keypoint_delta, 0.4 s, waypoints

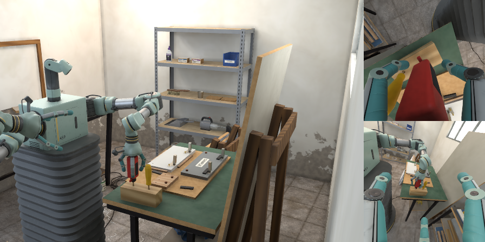R -455 397 1212, 61 29 74, 73 17 -67, 142, tips 0 -82 147, 71 41 147, -71 41 147. L -226 710 1498, 0 100 0, -92 0 38, 74, tips 0 48 147, 38 -22 147, -38 -22 147. Base. Camera 859, 0 29 96, 100 -1 0

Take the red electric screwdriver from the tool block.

R500500500500500500500500500 L500507501515501493486500505t500489499i490506499m510505499 B500500500
